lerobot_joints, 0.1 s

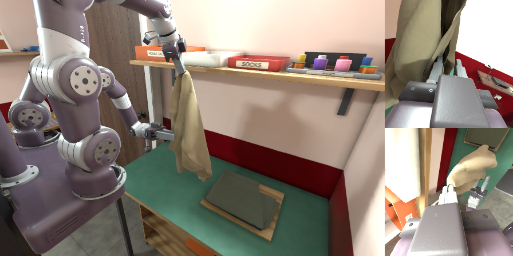R joints -6 -2 -1 101 0 49 71, 474 -150 617, 54 5 -84, -76 -40 -51, 3. L joints -18 32 60 72 -64 -86 26, 425 -140 340, 14 -99 5, -97 -13 21, 31. Torso joints 866. Base. Camera -112 -598 717, 75 50 -43, 56 -83 1
{"right_j1.pos": -5.6, "right_j2.pos": -2.3, "right_j3.pos": -0.8, "right_j4.pos": 101.0, "right_j5.pos": -0.3, "right_j6.pos": 49.1, "right_j7.pos": 71.0, "right_grip.pos": 3, "left_j1.pos": -18.0, "left_j2.pos": 32.4, "left_j3.pos": 60.4, "left_j4.pos": 71.5, "left_j5.pos": -63.9, "left_j6.pos": -86.0, "left_j7.pos": 26.0, "left_grip.pos": 33, "t1.pos": 866.3, "forward.pos": 0.0, "left.pos": 0.0, "turn_left.pos": 0.0}

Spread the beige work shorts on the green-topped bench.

{"right_j1.pos": -5.6, "right_j2.pos": -2.4, "right_j3.pos": -0.9, "right_j4.pos": 101.1, "right_j5.pos": -0.4, "right_j6.pos": 49.0, "right_j7.pos": 71.0, "right_grip.pos": 0, "left_j1.pos": -18.0, "left_j2.pos": 32.4, "left_j3.pos": 60.4, "left_j4.pos": 71.5, "left_j5.pos": -63.9, "left_j6.pos": -86.0, "left_j7.pos": 25.9, "left_grip.pos": 33, "t1.pos": 866.3, "forward.pos": 0.1, "left.pos": 0.0, "turn_left.pos": 0.0}
